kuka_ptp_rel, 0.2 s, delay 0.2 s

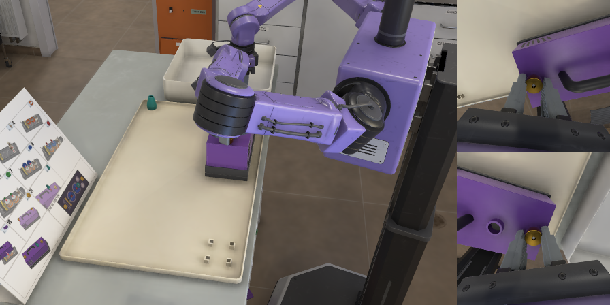R joints 110 37 70 111 75 92 1, 444 -100 998, 0 0 -100, 66 -75 0, 27. L joints 120 46 61 128 78 87 38, 382 136 999, 0 0 -100, -19 -98 0, 27. Torso joints 785. Base. Camera -8 1078 1742, 30 -73 -62, -92 -40 2

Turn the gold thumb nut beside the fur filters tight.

R: PTP_REL {A1 -1.28, A2 0.39, A3 1.37, A4 0.05, A5 -1.32, A6 1.18, A7 23.24}
R: GRIP(0.0)
L: PTP_REL {A1 1.00, A2 -0.46, A3 -0.99, A4 0.03, A5 0.82, A6 -0.83, A7 -22.09}
L: GRIP(0.0)
